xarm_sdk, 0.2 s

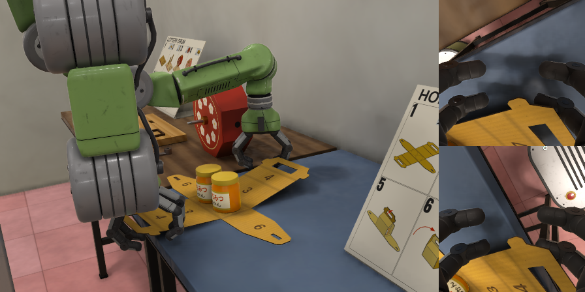R 190 -56 11, 23 -16 -96, -79 54 -28, 47, tips 18 -32 131, 18 31 131, -18 32 131, -18 -31 131. L 554 123 17, 0 0 -100, 83 -56 0, 47, tips 19 32 131, 18 -32 131, -18 -31 131, -18 32 131. Base. Camera -110 -845 439, 47 83 -29, 86 -51 -8
right.set_servo_cartesian([190.0, -56.3, 10.6, -163.7, 0.0, -124.3])
right.set_gripper_position(317)
right.move_thumb(18.3, -31.8, 130.7)
right.move_index(18.4, 31.2, 130.8)
right.move_middle(-18.4, 31.6, 130.6)
right.move_ring(-18.4, -31.1, 130.8)
left.set_servo_cartesian([554.0, 123.0, 17.5, -179.9, -0.1, 55.8])
left.set_gripper_position(319)
left.move_thumb(18.9, 31.7, 131.2)
left.move_index(18.4, -31.6, 130.9)
left.move_middle(-18.4, -31.5, 130.6)
left.move_ring(-18.4, 31.5, 130.7)
base.move(0.0, 0.0, 0.0)

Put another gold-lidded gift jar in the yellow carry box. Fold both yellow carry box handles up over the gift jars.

right.set_servo_cartesian([199.6, -56.2, 39.4, -171.6, -0.1, -124.3])
right.set_gripper_position(316)
right.move_thumb(18.3, -32.1, 130.9)
right.move_index(18.4, 32.0, 130.7)
right.move_middle(-18.4, 31.2, 130.5)
right.move_ring(-18.4, -31.2, 130.7)
left.set_servo_cartesian([544.3, 122.7, 42.5, -179.7, 0.0, 55.7])
left.set_gripper_position(322)
left.move_thumb(18.9, 31.8, 131.1)
left.move_index(18.4, -32.0, 130.7)
left.move_middle(-18.4, -31.8, 130.3)
left.move_ring(-18.4, 31.1, 130.8)
base.move(0.1, 0.0, 0.0)
